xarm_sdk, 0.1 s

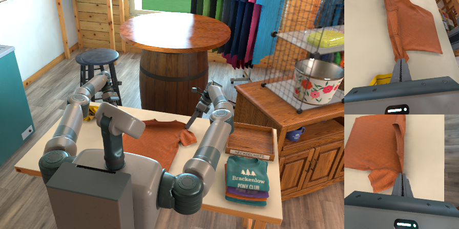R 762 -124 26, -26 46 -85, 96 0 -29, 3. L 714 259 27, -42 -50 -76, -87 0 49, 3. Base. Camera -658 -340 1045, 82 18 -55, 23 -97 2
right.set_servo_cartesian([761.8, -124.1, 25.7, -161.1, -25.7, 81.3])
right.set_gripper_position(18)
left.set_servo_cartesian([714.3, 258.7, 26.6, 147.2, -25.9, -74.3])
left.set_gripper_position(18)
base.move(0.0, 0.0, 0.0)

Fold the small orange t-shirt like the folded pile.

right.set_servo_cartesian([762.1, -121.6, 26.7, -160.9, -25.7, 81.3])
right.set_gripper_position(78)
left.set_servo_cartesian([714.5, 259.7, 26.3, 147.3, -25.7, -74.4])
left.set_gripper_position(8)
base.move(0.1, 0.0, 0.0)
